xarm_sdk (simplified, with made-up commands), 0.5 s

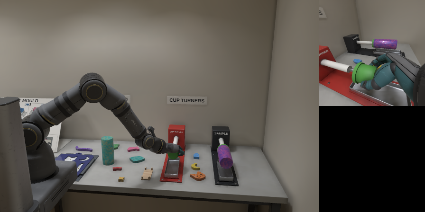R 401 -469 81, 75 0 -66, -1 -100 -1, 45, tips 13 10 104, 18 67 105, 4 68 105. Base. Camera -773 -552 613, 96 12 -25, 12 -99 -1
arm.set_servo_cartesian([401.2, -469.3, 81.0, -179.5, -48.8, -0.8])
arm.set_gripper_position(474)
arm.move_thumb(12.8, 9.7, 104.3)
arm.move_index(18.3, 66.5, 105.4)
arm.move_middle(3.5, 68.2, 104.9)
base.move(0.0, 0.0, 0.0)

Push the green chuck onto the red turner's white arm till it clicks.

arm.set_servo_cartesian([407.2, -469.0, 80.8, -179.8, -48.7, -1.2])
arm.set_gripper_position(320)
arm.move_thumb(13.8, 23.4, 102.7)
arm.move_index(17.9, 57.0, 104.3)
arm.move_middle(3.6, 63.6, 104.2)
base.move(-0.1, 0.0, 0.0)
